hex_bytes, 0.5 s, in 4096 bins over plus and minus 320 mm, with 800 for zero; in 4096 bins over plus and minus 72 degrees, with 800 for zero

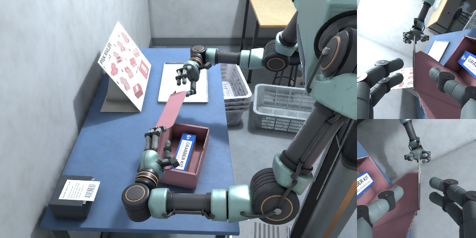R 9 631 916, -26 2 -97, -39 -92 9, 36, tips 0 -27 146, 12 26 147, -12 26 146. L -60 629 650, 23 2 97, 38 92 -11, 36, tips 0 27 145, 12 -26 146, -12 -26 146. Base. Camera 877, -2 65 76, 100 2 0

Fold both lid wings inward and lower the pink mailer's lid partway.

7BE88F6EE97F586AF0B698008008008008008008008008007C17746EC67A599512B73800800800800800800800800800800800800
